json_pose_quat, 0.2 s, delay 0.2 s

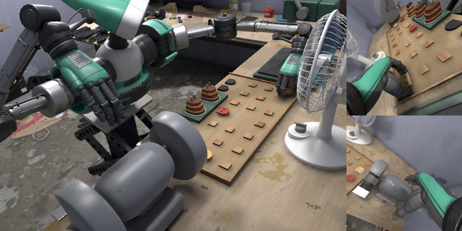R 421 -347 290, -1 0 -100, 100 0 -1, 96, tips 15 -12 123, 21 106 124, 4 106 125, -13 107 122, -28 104 102. L 592 336 29, -1 -2 -100, 0 100 -2, 38, tips 15 -17 124, 24 -70 125, 6 -71 125, -10 -40 65, -22 -39 59. Base. Camera 919 -663 637, -56 61 -57, 78 62 -11
{"right": {"position": [0.421, -0.347, 0.290], "rotation": [0.002, -0.707, -0.707, 0.003], "gripper": 0.096, "thumb": [0.015, -0.012, 0.123], "index": [0.021, 0.106, 0.124], "middle": [0.004, 0.106, 0.125], "ring": [-0.013, 0.107, 0.122], "little": [-0.028, 0.104, 0.102]}, "left": {"position": [0.592, 0.336, 0.029], "rotation": [0.004, 0.001, -1.000, 0.012], "gripper": 0.038, "thumb": [0.015, -0.017, 0.124], "index": [0.024, -0.070, 0.125], "middle": [0.006, -0.071, 0.125], "ring": [-0.010, -0.040, 0.065], "little": [-0.022, -0.039, 0.059]}, "base": [0.000, 0.000, 0.000]}

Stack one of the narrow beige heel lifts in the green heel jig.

{"left": {"position": [0.590, 0.335, 0.046], "gripper": 0.022, "thumb": [0.017, -0.034, 0.121], "index": [0.023, -0.062, 0.123], "middle": [0.006, -0.062, 0.123], "ring": [-0.010, -0.040, 0.061], "little": [-0.020, -0.039, 0.054]}}
